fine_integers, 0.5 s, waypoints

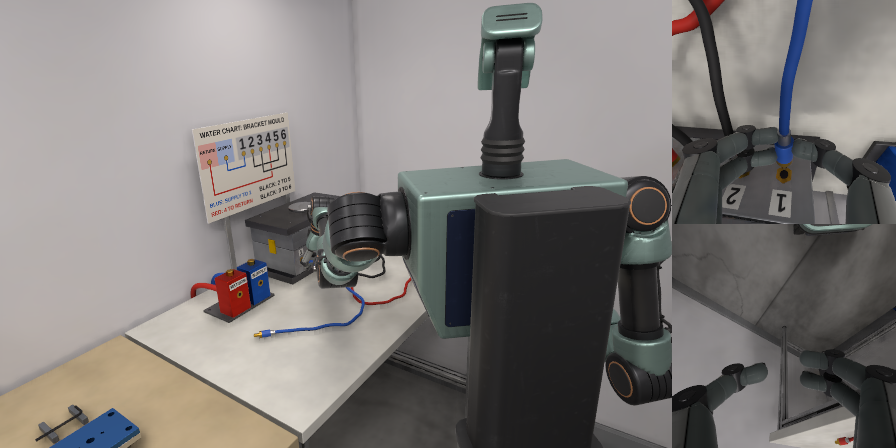R 383 -258 22, 37 -3 -93, 1 100 -3, 30, tips 0 -24 129, 12 23 130, -12 23 131. L 710 336 63, 31 18 -93, -72 69 -10, 11, tips 0 15 129, 12 -12 130, -12 -14 131. Base. Camera -656 298 689, 94 -3 -34, -5 -100 -6
38324,-25801,2227,-11,27631,-443,3018,0,-2438,12922,1152,2289,13046,-1151,2292,13081,71008,33555,6336,-11090,25498,642,1135,0,1549,12907,1152,-1220,13041,-1152,-1373,13072,0,0,0

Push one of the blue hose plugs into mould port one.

38345,-25800,2213,-14,27635,-459,3047,0,-2432,12924,1152,2299,13017,-1151,2333,13120,72687,35481,6341,-11138,25492,636,0,0,186,12065,1151,-79,12407,-1152,-160,12446,19,-11,-2
